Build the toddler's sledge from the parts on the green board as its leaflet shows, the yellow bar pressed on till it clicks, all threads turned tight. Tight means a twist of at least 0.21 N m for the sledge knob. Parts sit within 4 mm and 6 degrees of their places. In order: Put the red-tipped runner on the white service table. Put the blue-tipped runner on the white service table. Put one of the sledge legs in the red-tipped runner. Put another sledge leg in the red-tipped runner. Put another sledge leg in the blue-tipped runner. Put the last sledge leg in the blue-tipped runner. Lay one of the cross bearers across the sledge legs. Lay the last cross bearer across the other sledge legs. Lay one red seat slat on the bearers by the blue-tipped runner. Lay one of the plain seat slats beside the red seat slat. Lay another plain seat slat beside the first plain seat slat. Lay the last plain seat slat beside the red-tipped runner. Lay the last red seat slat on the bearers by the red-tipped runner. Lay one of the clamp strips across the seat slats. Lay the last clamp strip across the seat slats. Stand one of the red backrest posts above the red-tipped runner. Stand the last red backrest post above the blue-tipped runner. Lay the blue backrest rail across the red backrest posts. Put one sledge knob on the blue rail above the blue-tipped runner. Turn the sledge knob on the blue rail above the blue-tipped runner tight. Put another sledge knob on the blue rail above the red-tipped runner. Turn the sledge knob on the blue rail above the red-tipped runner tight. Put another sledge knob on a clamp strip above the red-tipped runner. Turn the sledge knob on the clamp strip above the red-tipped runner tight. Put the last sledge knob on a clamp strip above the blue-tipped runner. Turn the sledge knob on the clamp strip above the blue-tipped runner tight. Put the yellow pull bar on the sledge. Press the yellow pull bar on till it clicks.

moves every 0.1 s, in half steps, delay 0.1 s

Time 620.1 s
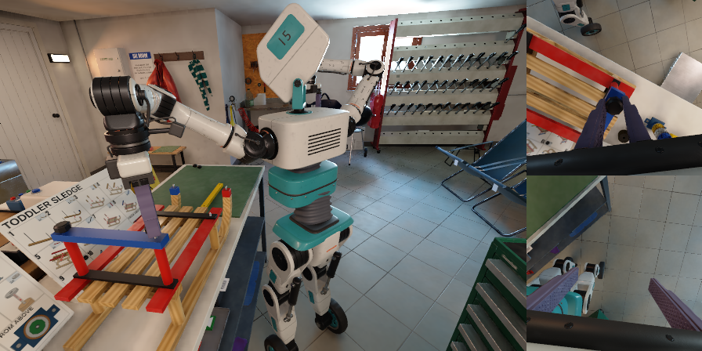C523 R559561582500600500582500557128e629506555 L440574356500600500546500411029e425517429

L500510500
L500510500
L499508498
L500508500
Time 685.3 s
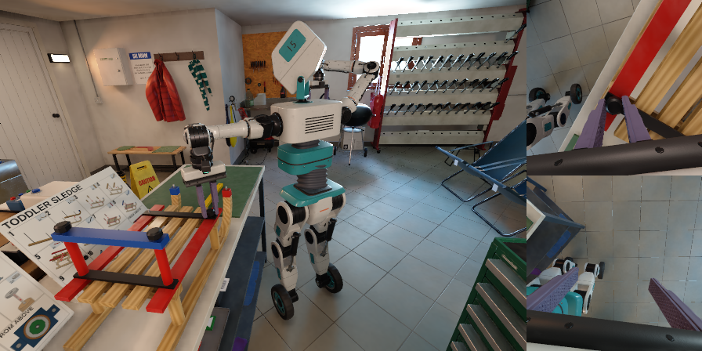C523 R586561654500600500589500546128e652506619 L451609425500600500409500459029e429556495

L504500500500604500500
L504500500500602500500
L504500500500602500500
L504500500500602500500
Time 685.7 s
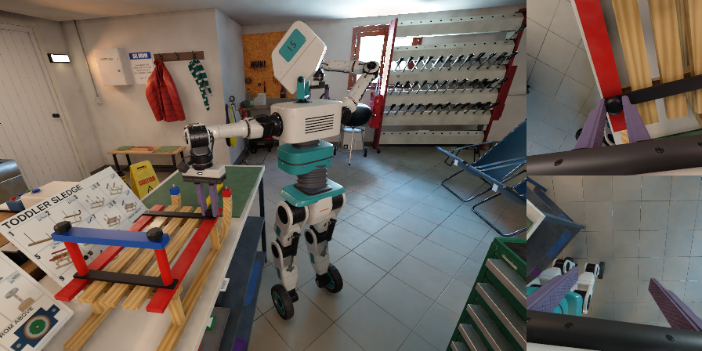C523 R586561654500600500589500546128e652506619 L451609425500600500406500535029e429556495

L504500500500602500500
L504500500500604500500
L504500500500604500500
L504500500500602500500
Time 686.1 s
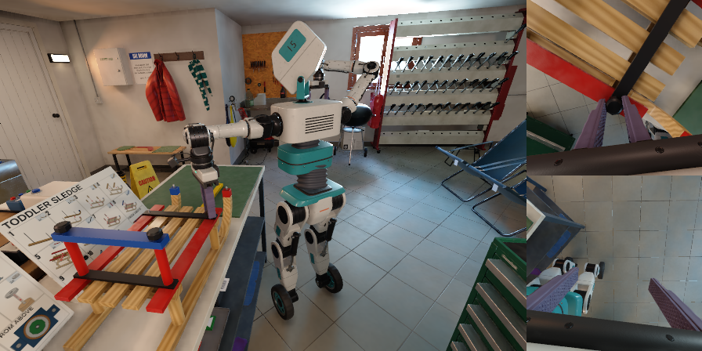C523 R586561654500600500589500546128e652506619 L451609425500600500459500591029e429556496

L504500500500602500500
L504500500500604500500
L504500500500604500500
L504500500502596499500
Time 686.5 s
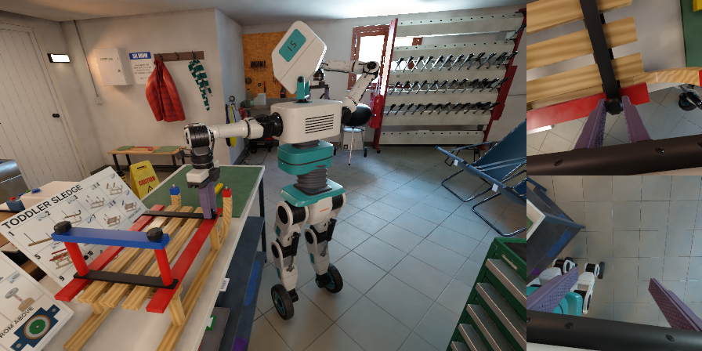C523 R586561654500600500589500546128e652506619 L451609425500600500536500593029e429556496

L504500498500558500500
L504500498500520500500
hold
hold
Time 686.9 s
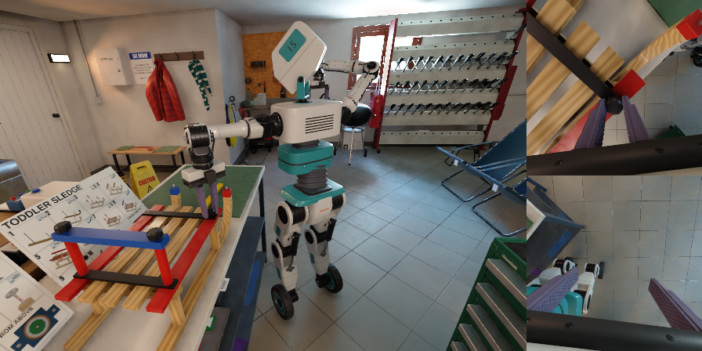C523 R587561654500600500589500546128e652506619 L451609425500600500573500568029e429556495

L500500500
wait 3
L502500499500500500510
L502500499500500500509
hold
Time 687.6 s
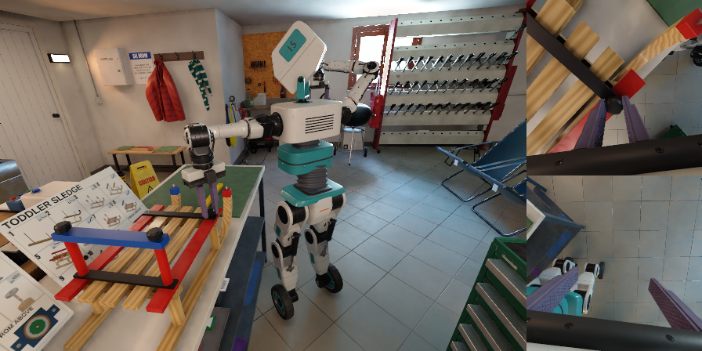C523 R587561654500600500589500546128e652506619 L451609425500600500573500568031e429556495

hold
L498500501500498500500
L500500500500462500500
L502500499500418500500
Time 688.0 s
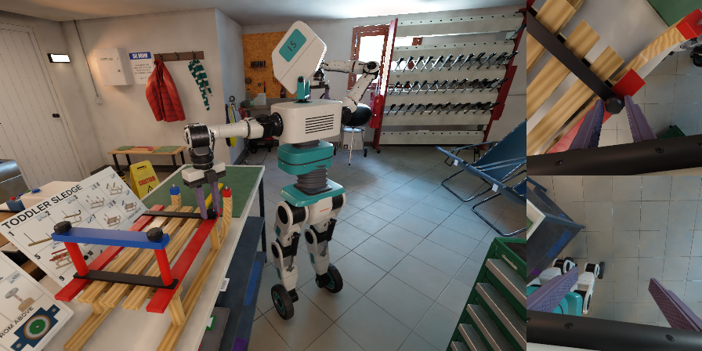C523 R587561654500600500589500546128e652506619 L451609425500600500570500572038e429556495

L502500499500396500500
L500500500500392500500
L500500500500390500500
L500500500500390500500
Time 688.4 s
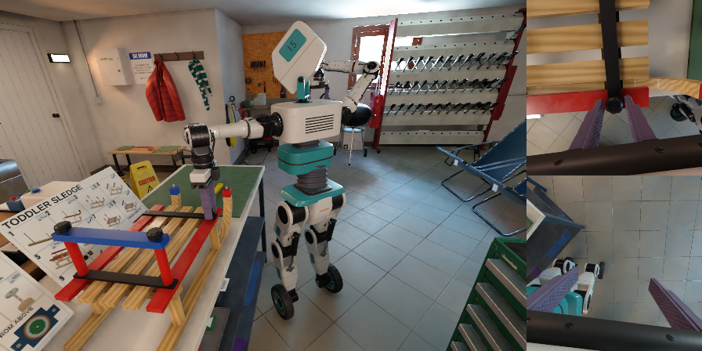C523 R587561654500600500589500546128e652506619 L452609425500600500498500600038e429556495

L500500500501390502500
L500500500501390502500
L500500500502392499500
L500500500502392499500
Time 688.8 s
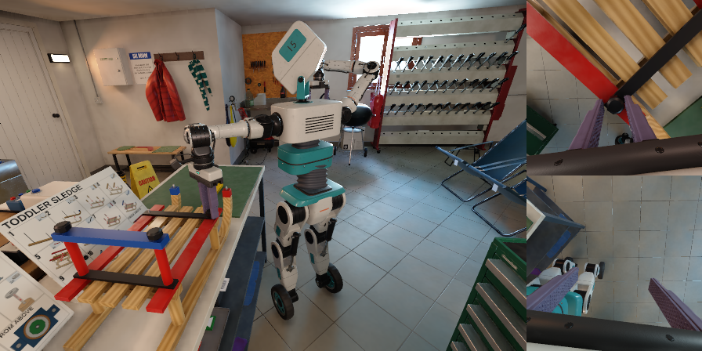C523 R587561654500600500589500546128e652506619 L452609425500600500424500565038e429556495

L500500500500390500500
L501500502500390500500
L501498502500390500500
L500498500500390500500
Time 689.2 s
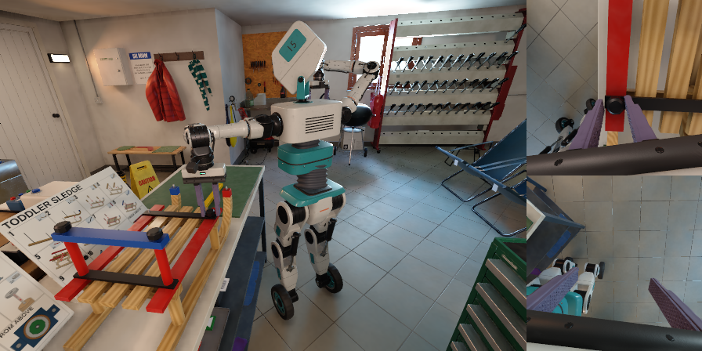C523 R587561654500600500589500546128e652506619 L452609425500600500401500486038e429557495

L500500500500392500500
L500500500500392500500
L500500500500390500500
L500500500500390500500
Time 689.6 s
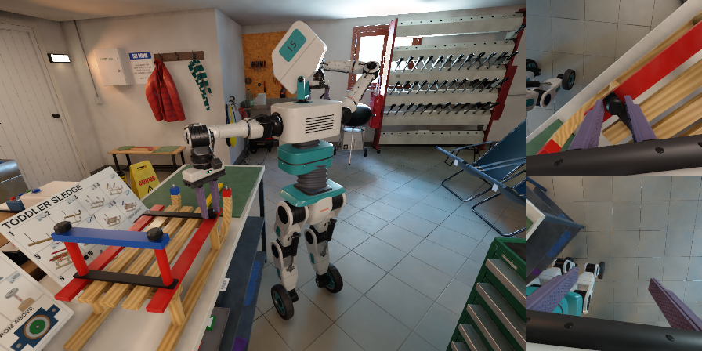C523 R587561654500600500589500546128e652506619 L452609425500600500444501417038e429557495

L500500500498390501500
L500500500498390501500
L498500501500390500500
L500500500500392500500
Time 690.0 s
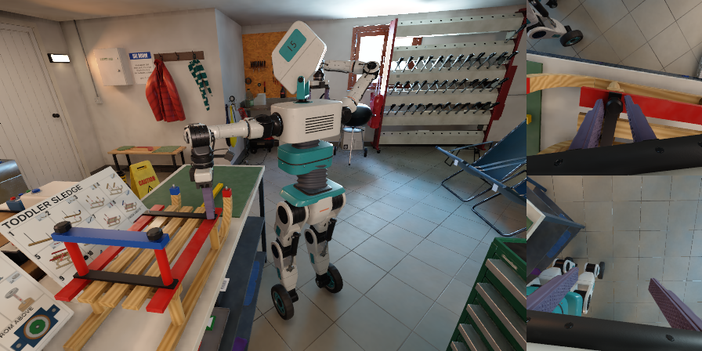C523 R587561654500600500589500546128e652506619 L452609425500600500526500403038e429557495

L500500500500392500500
L500500500500390500500
L500500500500390500500
L500498500500394500484
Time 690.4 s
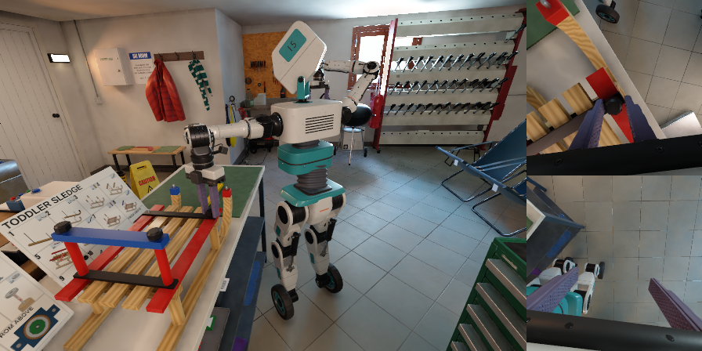C523 R587561654500600500589500546128e652506619 L452609425500600500589500455038e429557495

L500498500500428500500
hold
hold
hold
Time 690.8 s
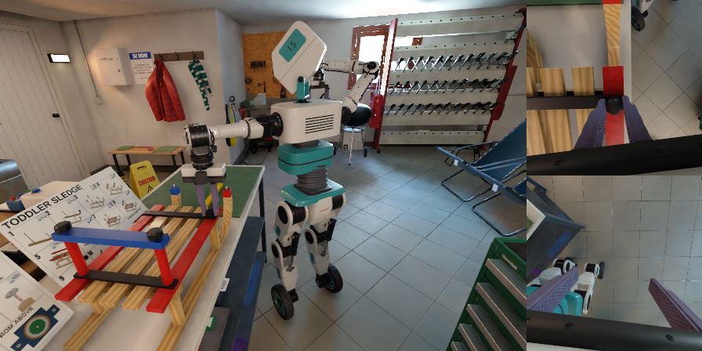C523 R587561654500600500589500546128e652506619 L451609425500600501600500496029e429557495

hold
L502500499498542501492
L502500499498586501500
L502500499500602500500
L502500499500602500500
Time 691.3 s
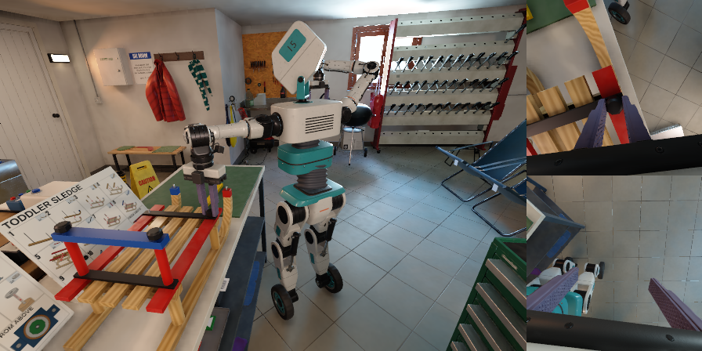C523 R587561654500600500589500546128e652506619 L452609425500600501589500455029e429557495

L502500499498602501500
L502500499498602501500
L502500499500602500500
L502500499500602500500
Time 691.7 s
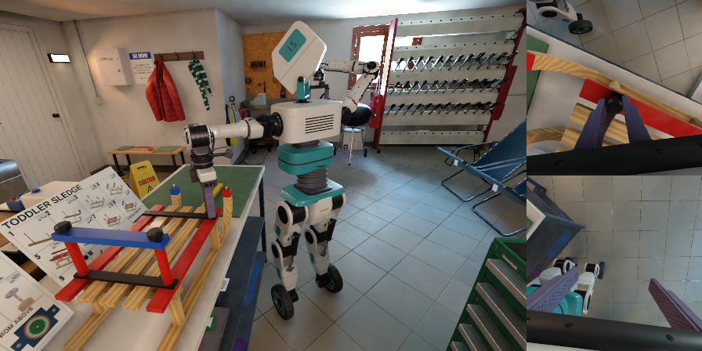C523 R587561654500600500589500546128e652506619 L452609425500600500531500405029e429557495

L502500499498600501500
L502500499500600500500
L500500500500602500500
L500500500498602501500
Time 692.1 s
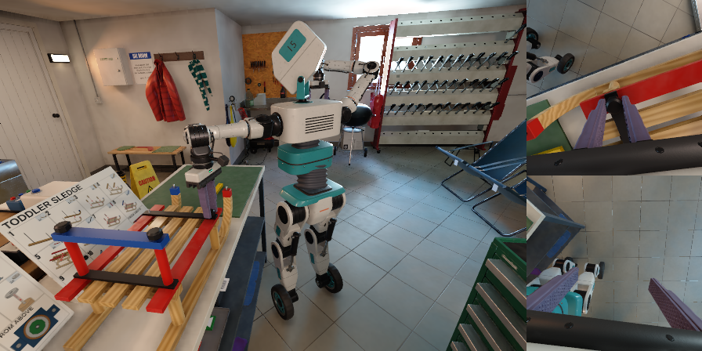C523 R587561654500600500589500546128e652506619 L452609425500600500447500415029e429557495

L500500500500602500500
L503500501500602500500
L503500501500602500500
L503500501500602500500
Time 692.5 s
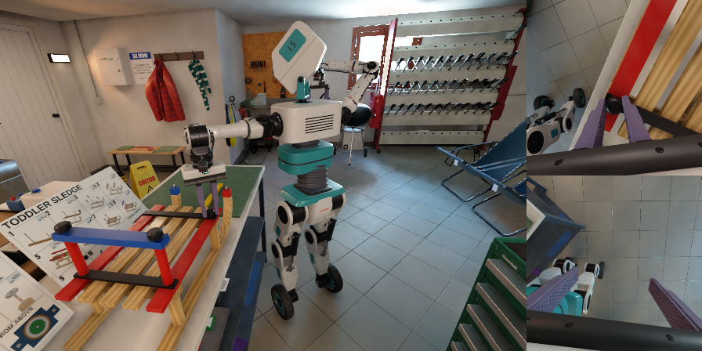C523 R587561654500600500589500546128e652506619 L451609425500600500405500469029e429557495

L503500501500602500500
L503500501500602500500
L503500501500600500500
L503500501500600500500
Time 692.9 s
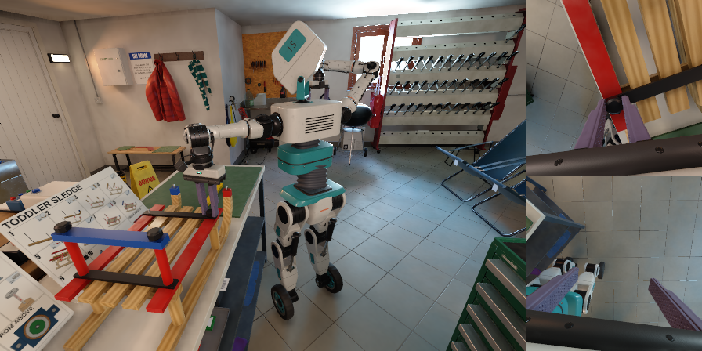C523 R587561654500600500589500546128e652506619 L451609425500600500411500545029e429557495

L503500501500602500500
L503500501500602500500
L504500500500602500500
L504500500500602500500
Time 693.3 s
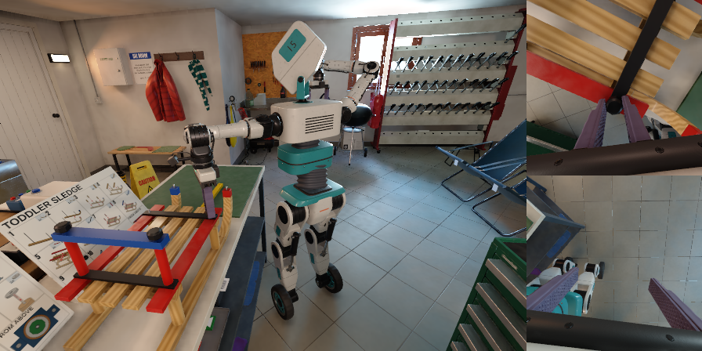C523 R587561654500600500589500546128e652506619 L451609425500600500469500595029e429557495

L504500500500600500500
L504500500500600500500
L504500500500602500500
L504500498500594500500
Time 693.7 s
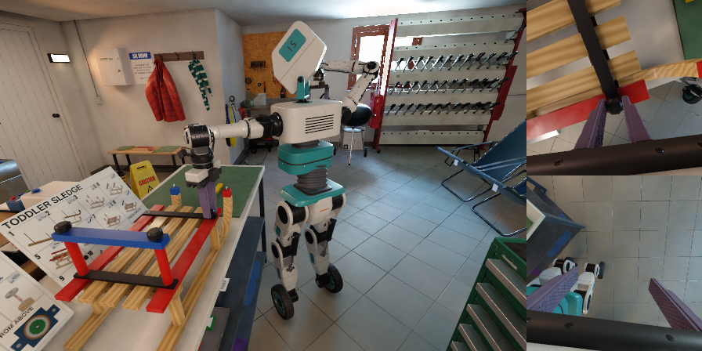C523 R586561654500600500589500546128e652506619 L451609425500600500545500589029e429557495

L504500498500558500500
L504500498499520498500
hold
hold
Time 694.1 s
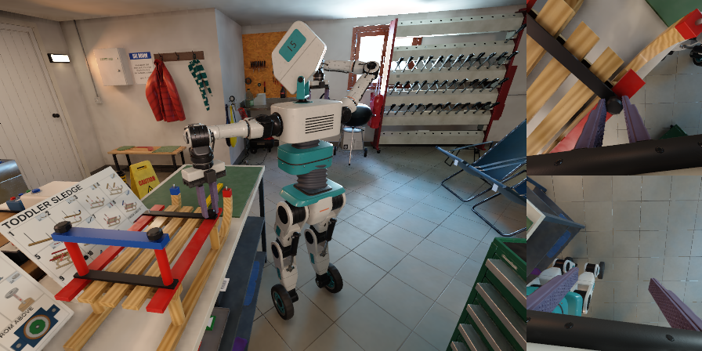C523 R587561654500600500589500546128e652506619 L451609425500600500574500568029e429557495

L504500498500498500510
L504500498500498500509
hold
hold
L498500501500474500500
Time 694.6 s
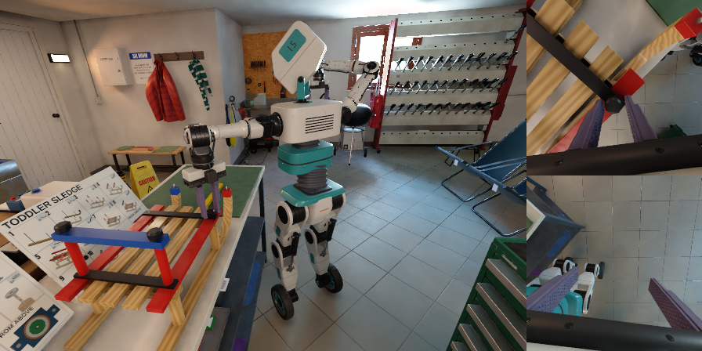C523 R587561654500600500589500546128e652506619 L452609425500600500573500568038e429557495

L498500501500430500500
L500500500500400500500
L500500500500392500500
L498500501500392500500
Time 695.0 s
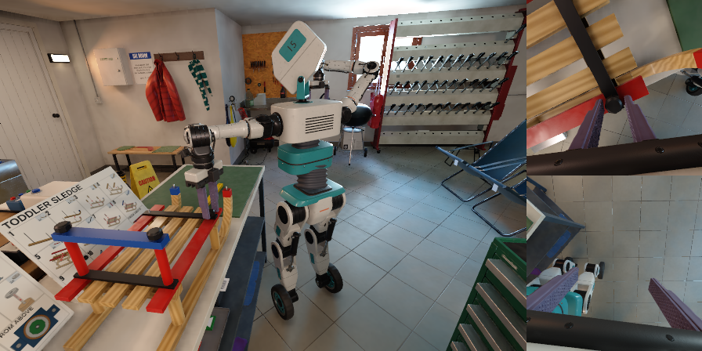C523 R587561654500600500589500546128e652506619 L452609425500600500525500597038e429557495

L498500501500390500500
L500500500500390500500
L500500500500390500500
L500500500500390500500
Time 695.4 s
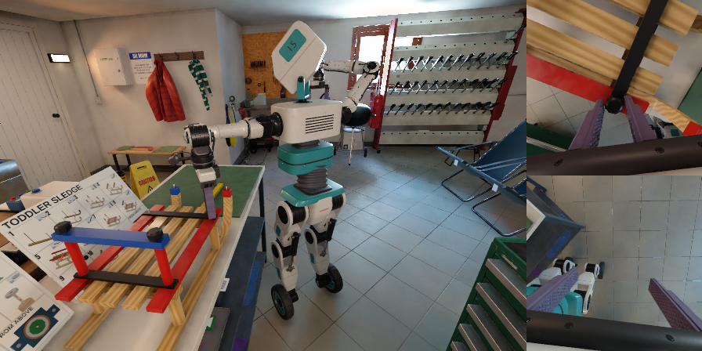C523 R587561654500600500589500546128e652506619 L452609425500600500444500583038e429557495

L500500500501392502500
L500500500501392502500
L500500500502390499500
L500500500502390499500
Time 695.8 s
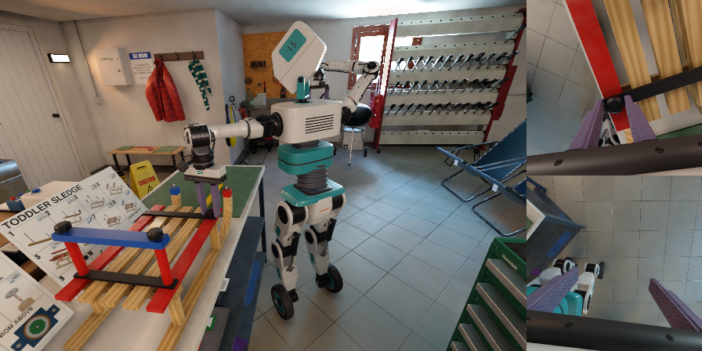C523 R587561654500600500589500546128e652506619 L452609425500600500403500524038e429557495

L500500500500390500500
L500500500498390501500
L500500500500390500500
L500500500500392500500
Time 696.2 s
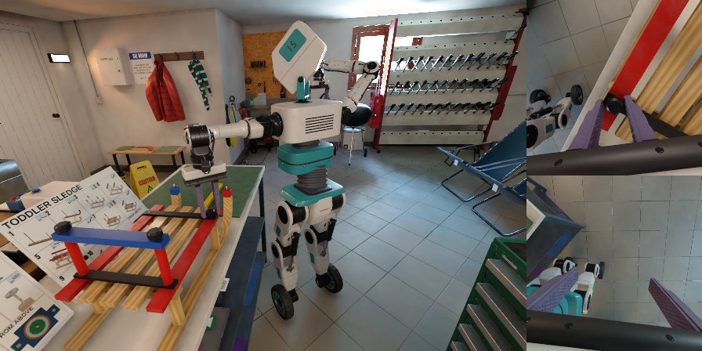C523 R587561654500600500589500546128e652506619 L452609425500600500418500443038e429557495

L499500498500392500500
L500500500500390500500
L500500500500390500500
L500500500498390501500
